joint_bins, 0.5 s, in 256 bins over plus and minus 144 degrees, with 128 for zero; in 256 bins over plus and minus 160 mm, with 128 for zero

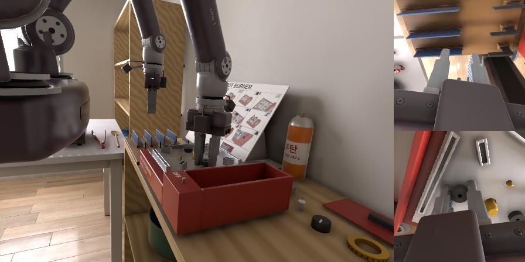R joints -25 18 54 78 0 30 166, 404 -30 73, 0 0 -100, -63 78 0, 25. L joints 21 19 16 122 -1 24 -35, 349 301 151, -1 0 -100, -26 -97 0, 30. Torso joints 724. Base. Camera 158 -492 262, 41 88 -22, 91 -41 7

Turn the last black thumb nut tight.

128 127 129 127 129 128 125 108 128 128 128 128 128 128 128 80 128 128 128 128
